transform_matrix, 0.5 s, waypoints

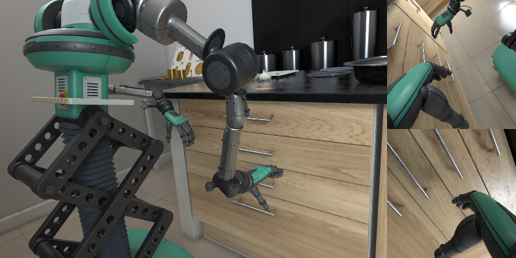R 369 -385 515, 57 -27 -78, 82 20 53, 96, tips 15 -12 123, 21 106 124, 4 106 125, -12 107 121, -28 105 102. L 380 50 620, -2 -1 -100, -1 100 -1, 96, tips 15 12 123, 21 -104 125, 4 -106 125, -13 -107 122, -28 -103 103. Base. Camera -386 -826 955, 68 69 -24, 69 -72 -11
right matrix: -0.009 0.823 0.568 0.369 0.941 0.199 -0.274 -0.385 -0.338 0.532 -0.776 0.515; gripper: 0.096; thumb: 0.015 -0.012 0.123; index: 0.021 0.106 0.124; middle: 0.004 0.106 0.125; ring: -0.012 0.107 0.121; little: -0.028 0.105 0.102
left matrix: -1.000 -0.009 -0.018 0.380 -0.008 1.000 -0.011 0.050 0.018 -0.011 -1.000 0.620; gripper: 0.096; thumb: 0.015 0.012 0.123; index: 0.021 -0.104 0.125; middle: 0.004 -0.106 0.125; ring: -0.013 -0.107 0.122; little: -0.028 -0.103 0.103
base: 0.000 0.000 0.000

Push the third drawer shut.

done
